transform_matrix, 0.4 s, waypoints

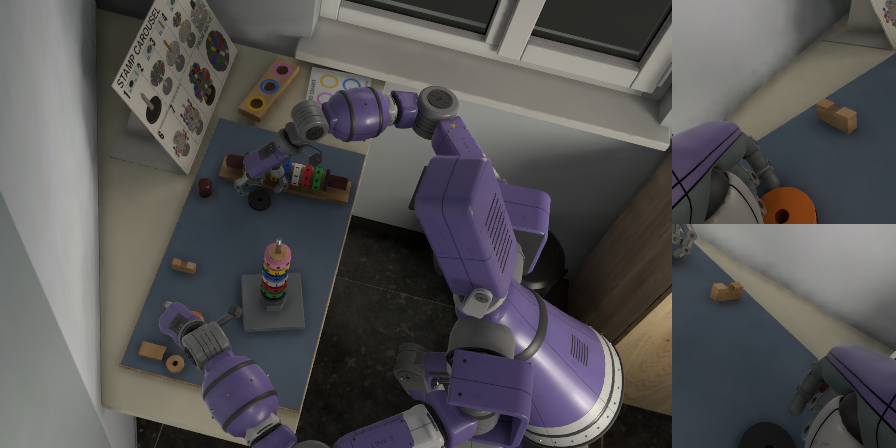R 604 -249 40, -6 13 -99, 91 42 0, 37, tips 15 11 113, 15 83 115, 6 44 74, -10 40 66. L 657 94 18, -12 -32 -94, -94 35 0, 38, tips 16 -10 114, 15 -83 115, 6 -44 74, -10 -40 66. Base. Camera 390 740 1539, 2 -54 -84, -97 -21 12
right matrix: -0.416 0.908 -0.057 0.604 0.899 0.420 0.128 -0.249 0.141 0.002 -0.990 0.040; gripper: 0.037; thumb: 0.015 0.011 0.113; index: 0.015 0.083 0.115; middle: 0.006 0.044 0.074; ring: -0.010 0.040 0.066
left matrix: -0.326 -0.938 -0.118 0.657 -0.882 0.347 -0.318 0.094 0.339 0.001 -0.941 0.018; gripper: 0.038; thumb: 0.016 -0.010 0.114; index: 0.015 -0.083 0.115; middle: 0.006 -0.044 0.074; ring: -0.010 -0.040 0.066
base: 0.000 0.000 0.000

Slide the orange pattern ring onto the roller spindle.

right matrix: -0.408 0.911 -0.057 0.605 0.902 0.412 0.129 -0.249 0.141 0.002 -0.990 0.040; thumb: 0.016 0.011 0.113
left matrix: -0.325 -0.939 -0.113 0.657 -0.884 0.344 -0.316 0.093 0.335 -0.003 -0.942 0.011; gripper: 0.030; thumb: 0.016 -0.015 0.110; index: 0.015 -0.079 0.110
base: -0.001 0.001 -0.001
